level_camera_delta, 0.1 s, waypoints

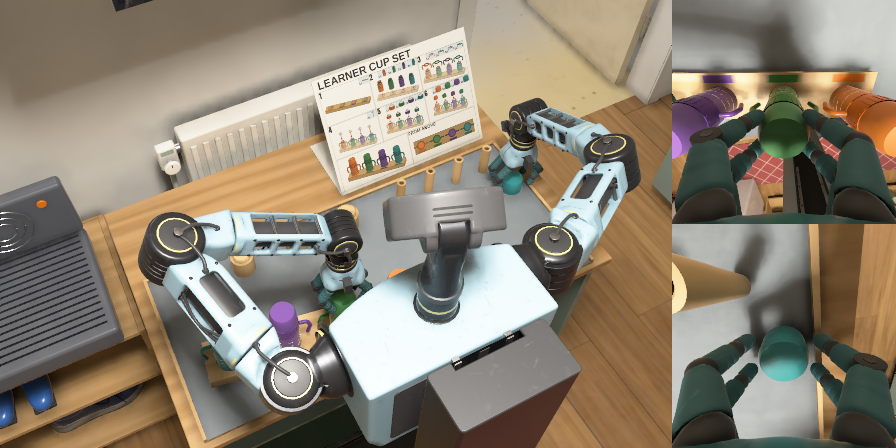R 401 1365 1128, 0 100 0, 95 0 30, 59, tips 18 -38 131, 19 38 131, -19 38 131, -19 -38 131. L -19 1244 726, 0 100 0, 96 0 27, 37, tips 19 26 130, 19 -28 130, -19 -27 131, -19 27 131. Base. Camera 1403, -2 81 59, 100 3 0

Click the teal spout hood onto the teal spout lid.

R500499500500501500466t500514499i500486500m500486500r500514500 L500503499500500500502t500502500i500498500m500498500r500502500 B500500500
